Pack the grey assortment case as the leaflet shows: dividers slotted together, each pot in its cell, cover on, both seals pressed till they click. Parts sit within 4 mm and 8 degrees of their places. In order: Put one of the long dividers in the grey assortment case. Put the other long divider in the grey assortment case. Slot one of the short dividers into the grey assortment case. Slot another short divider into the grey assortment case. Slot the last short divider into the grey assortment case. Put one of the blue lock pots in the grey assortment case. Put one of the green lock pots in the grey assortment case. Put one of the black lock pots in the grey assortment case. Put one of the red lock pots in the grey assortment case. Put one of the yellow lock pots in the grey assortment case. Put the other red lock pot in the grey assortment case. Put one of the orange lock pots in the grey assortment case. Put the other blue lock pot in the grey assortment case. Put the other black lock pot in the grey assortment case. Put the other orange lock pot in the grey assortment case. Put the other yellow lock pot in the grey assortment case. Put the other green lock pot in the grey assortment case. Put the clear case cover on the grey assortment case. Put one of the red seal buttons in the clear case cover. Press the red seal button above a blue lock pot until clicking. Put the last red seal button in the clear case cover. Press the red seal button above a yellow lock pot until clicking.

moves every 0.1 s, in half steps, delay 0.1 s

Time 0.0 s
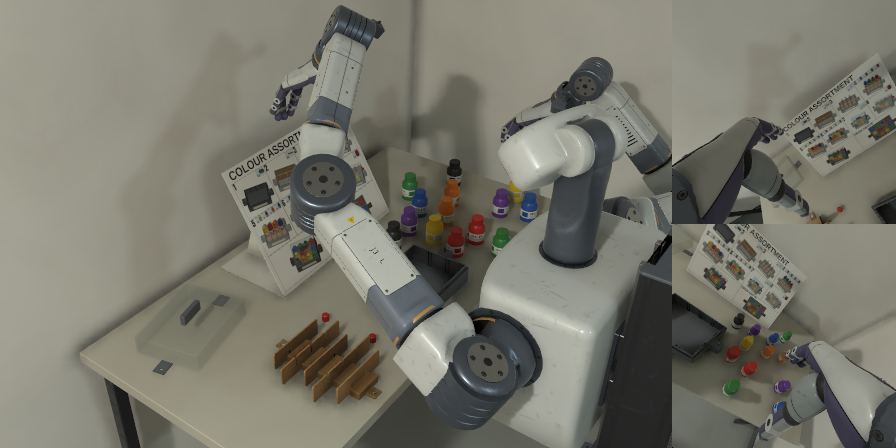C533 R599697623500600500422500562096t515488623i521606624m504606625r487607622l472604602e670704577 L484656585500600500578500438096t515512623i521394624m504394625r487393622l472396602e491644495

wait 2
Ri501500500r500489501l500498501
Ri502500500m501500500r500458494l502476507
Ri502500500m502500500r502437467l506446496
Rm502500500r503450448l507439468
Rr502477457l505462455
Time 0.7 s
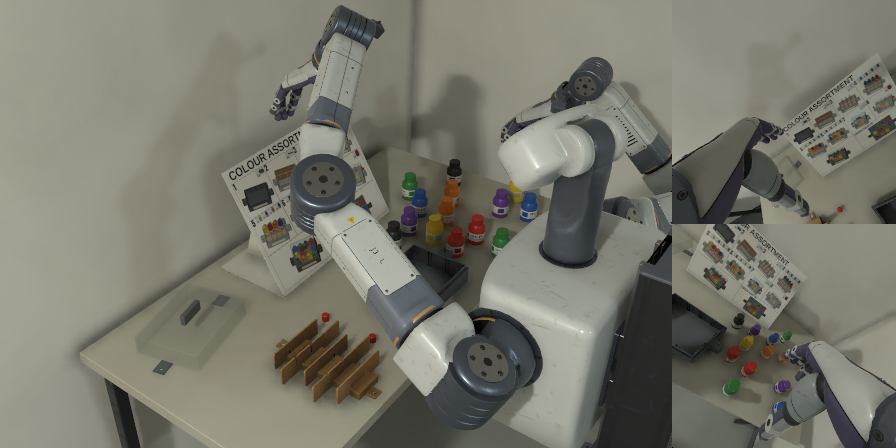C533 R599697623500600500422500562096t515488623i523605624m505606625r488550602l476562605e670704577 L484656585500600500578500438096t515512623i521394624m504394625r487393622l472396602e491644495

Rl501489465
Rl500500486
Rr500500498l500502495
Rr500500498l500501497 B500504496
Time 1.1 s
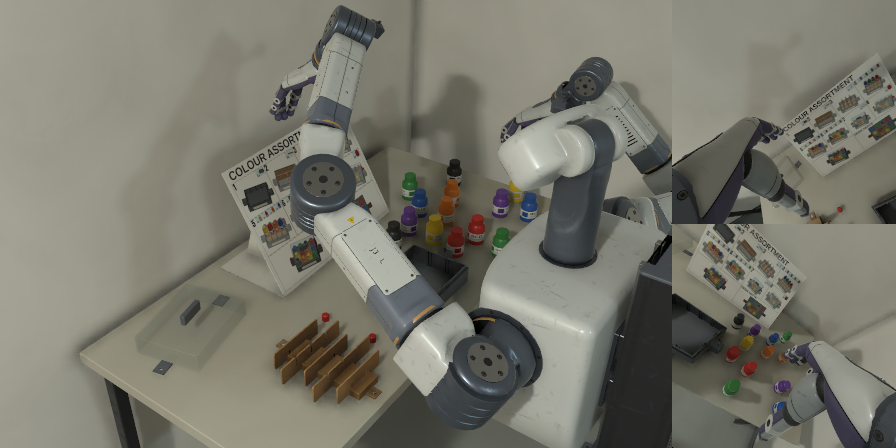C533 R599697623500600500422500562096t515488623i523606624m506606625r490539570l478538563e670704577 L484656585500600500578500438096t515512623i521394624m504394625r487393622l472396602e491644495

Rr500500498 B500514487
Rr500500498 B499529474
Rl501500499 B499543462
B498554453
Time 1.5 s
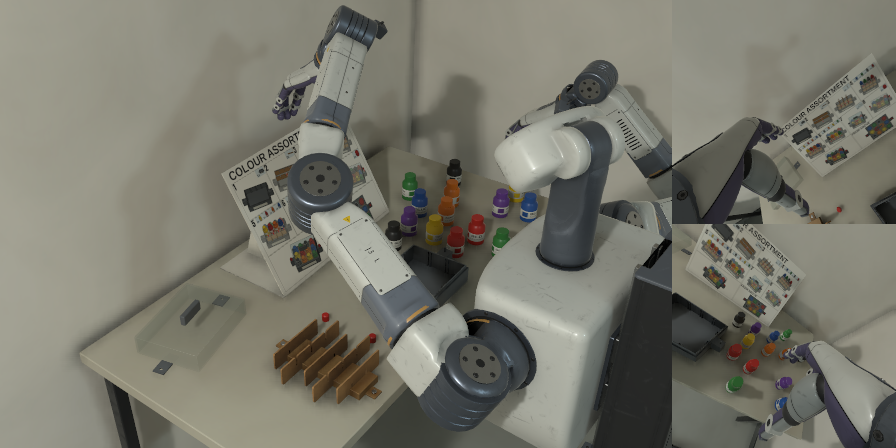C533 R603698617500600499425500566096t515488623i523606624m506606625r490539568l478539560e670704563 L486656585500600499575500434096t515512623i521394624m504394625r487393622l472396602e486644494

Rr500501499 B495560447
B492563444
Rr500501499 B490561444
B489554450
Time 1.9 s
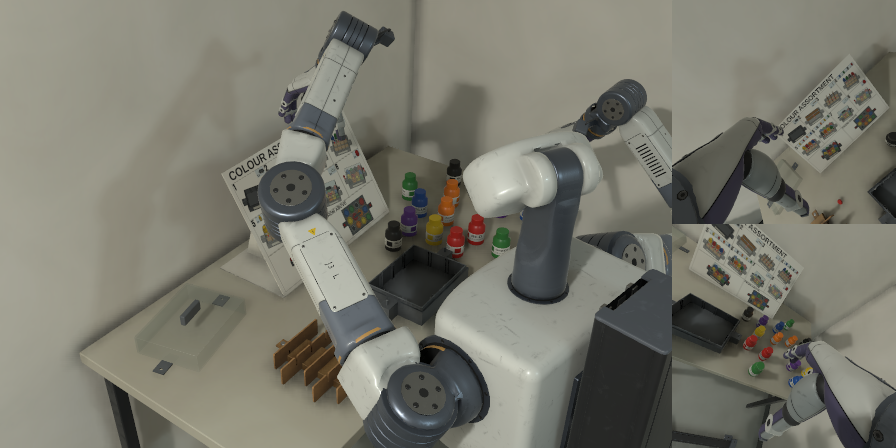C533 R609697595500600500434500575096t515488623i523606624m506606625r490540567l479539560e670704537 L489656578500600500566500425096t515512623i521394624m504394625r487393622l472396602e479644489

B489546457
B490534468
B494519481
hold
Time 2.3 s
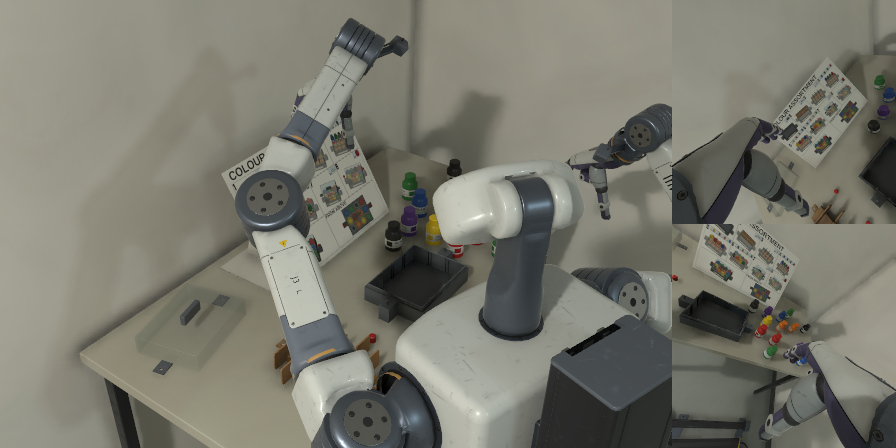C533 R616697571500600500445500584096t515488623i523606624m506606625r490540566l479539560e669704505 L494655570500600500555500416096t515512623i521394624m504394625r487393622l472396602e473644484

hold
hold
hold
hold
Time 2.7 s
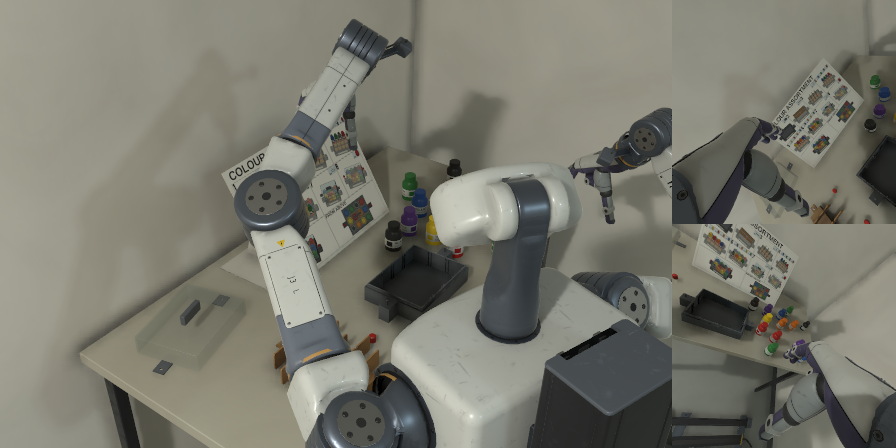C533 R617698571500600500446500584096t515488623i523606624m506606625r490540566l479539560e669704505 L495656571500600500554500416096t515512623i521394624m504394625r487393622l472396602e473644484

hold
hold
hold
hold
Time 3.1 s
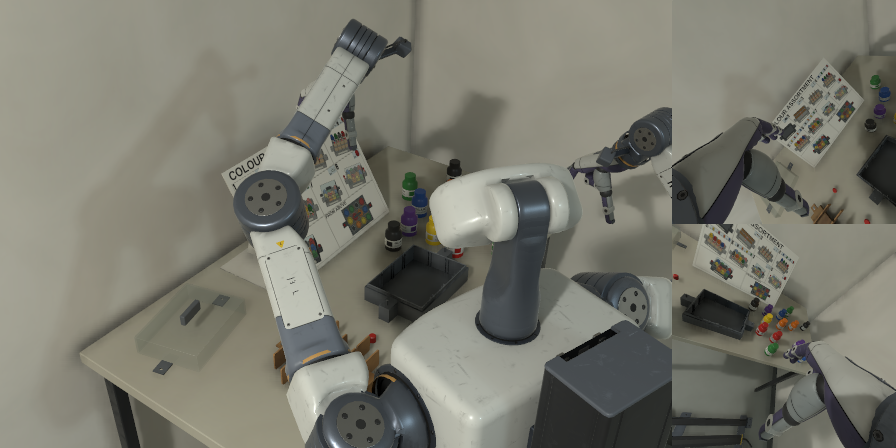C533 R617697571500600500445500584096t515488623i523606624m506606625r490540566l479539560e669704505 L495656571500600500554500416096t515512623i521394624m504394625r487393622l472396602e473644484

R498500500
R494502501500500502500
R489506502
R487508503497500503500e494510507
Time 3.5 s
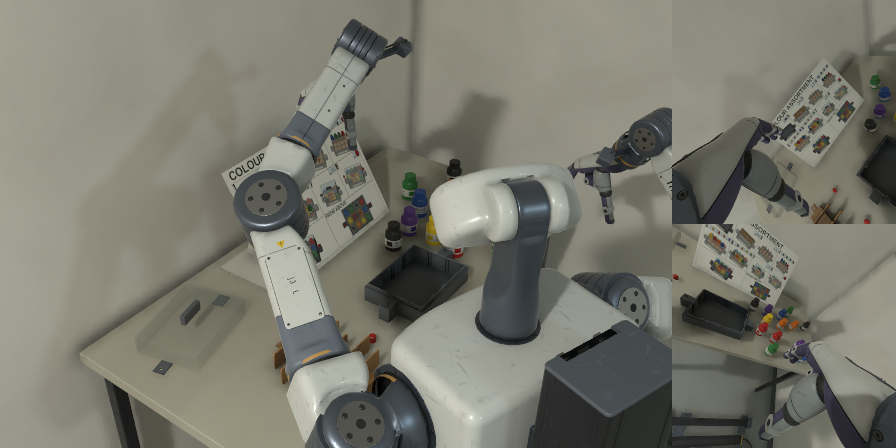C533 R616697571500600500446500584096t515488623i523606624m506606625r490540566l479539560e669704505 L495656571500600500554500416096t515512623i521394624m504394625r487393622l472396602e473644484

R481510504497498505500e489514514
R476512507496498507500e489516514
R470514507498498508500e489514512
R464516506496498507500e486516515
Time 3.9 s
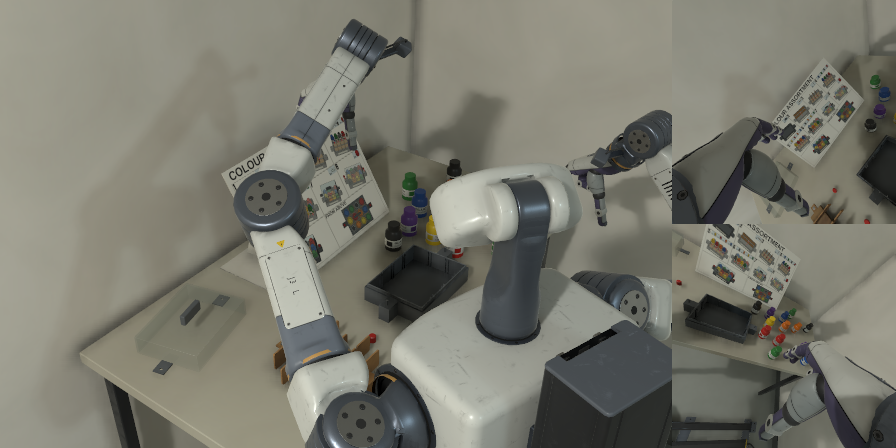C533 R613699572496600498445500583096t515488623i523606624m506606625r490540566l479539560e667706507 L495656571500600500554500416096t515512623i521394624m504394625r487393622l472396602e473644484

R456516506496498509500e483518519
R449516507496496509500e480518524
R445516506495496511500e480518524
R439516505495494511500e478518526
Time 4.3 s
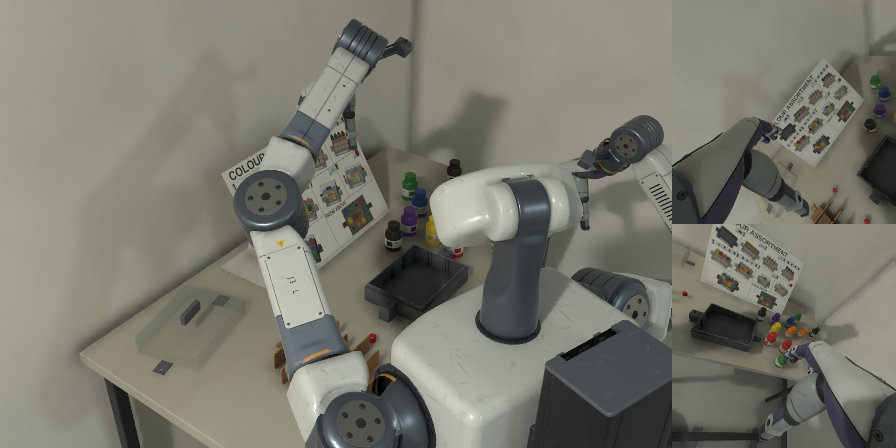C533 R605702573491599495444499583096t515488623i523606624m506606625r490540566l479539560e664709510 L495656571500600500554500416096t515512623i521394624m504394625r487393622l472396602e473644484

R434514503495494511500e475518529
R427512504495492511500e470516534
R420510500495492511500e467516538
R414508499495490511500e465512539
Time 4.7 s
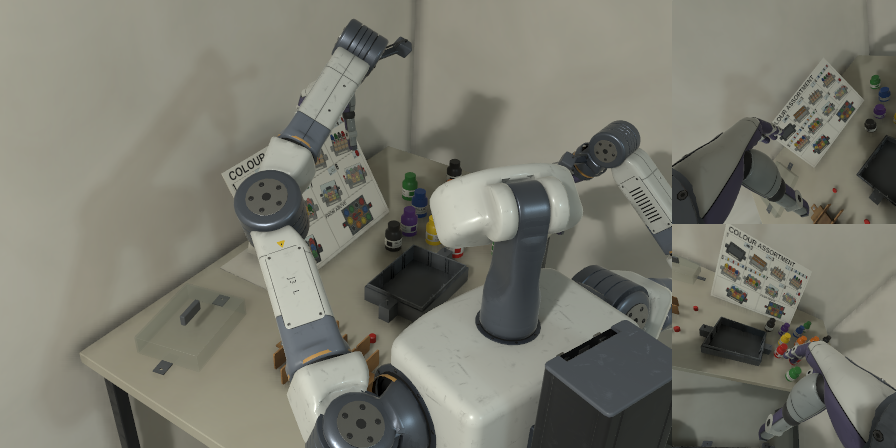C533 R592705574484598492440497580096t515488623i523606624m506606625r490540566l479539560e660712516 L495656571500600500554500416096t515512623i521394624m504394625r487393622l472396602e473644484

R413504495498490510500e462512541
R412500492498490510500e462506543
R408498488496490507500e461500545
R405496485496488507500e459494546
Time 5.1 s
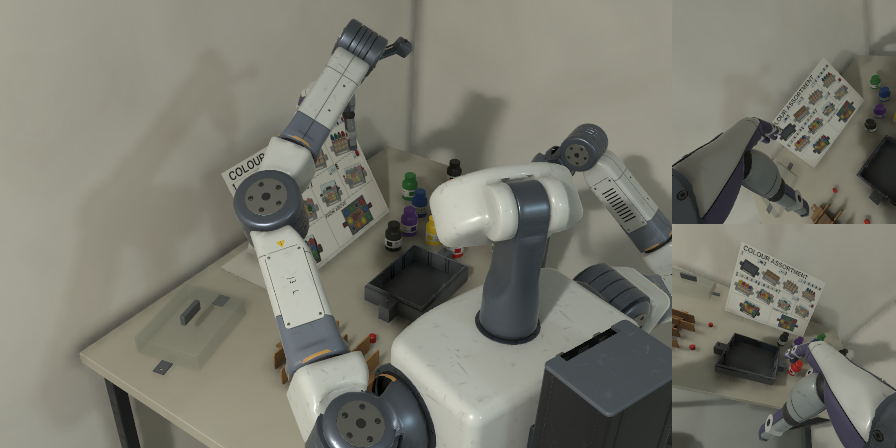C533 R573706572478597488435495576096t515488623i523606624m506606625r490540566l479539560e651713526 L495656571500600500554500416096t515512623i521394624m504394625r487393622l472396602e473644484

R406494481499488506500
R407494477499486504500e457486546
R410492473500486502500e459480546
R412490472500488502500e459474544
